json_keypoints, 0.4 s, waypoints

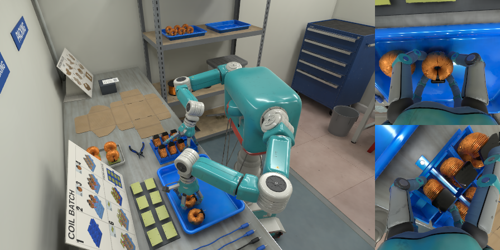R 422 73 842, 35 9 -93, 27 -96 1, 59, tips 0 -36 123, 97 0 108, 0 36 123, -93 0 111. L 434 388 825, -1 1 -100, 85 -52 -1, 56, tips 0 35 123, 35 0 123, 0 -34 122, -34 0 123. Base. Camera 510 957 1604, -11 -81 -58, -99 15 -2
{"right": {"points": [379.8, 61.7, 953.9, 411.0, 110.6, 841.7, 432.3, 34.8, 842.2], "thumb": [0.0, -35.9, 122.6], "index": [96.9, 0.0, 107.9], "middle": [0.0, 36.2, 123.0], "ring": [-92.9, 0.0, 111.5]}, "left": {"points": [435.1, 387.2, 945.0, 466.7, 368.3, 824.7, 402.1, 407.7, 825.3], "thumb": [0.0, 35.4, 122.6], "index": [35.4, 0.0, 122.8], "middle": [0.0, -33.6, 122.3], "ring": [-33.8, 0.0, 122.6]}, "base": [0.0, 0.0, 0.000]}

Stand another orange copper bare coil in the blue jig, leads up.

{"right": {"points": [379.6, 61.5, 953.2, 408.2, 119.1, 841.0, 434.4, 25.9, 841.6], "thumb": [0.0, -44.4, 122.6], "index": [96.6, 0.0, 108.7], "middle": [0.0, 47.0, 122.9], "ring": [-94.6, 0.0, 109.6]}, "left": {"points": [435.2, 387.3, 945.2, 460.4, 372.2, 824.9, 408.6, 403.8, 825.4], "thumb": [0.0, 17.0, 117.1], "index": [8.9, 0.0, 112.9], "middle": [0.0, -8.1, 112.9], "ring": [-8.0, 0.0, 113.1]}}
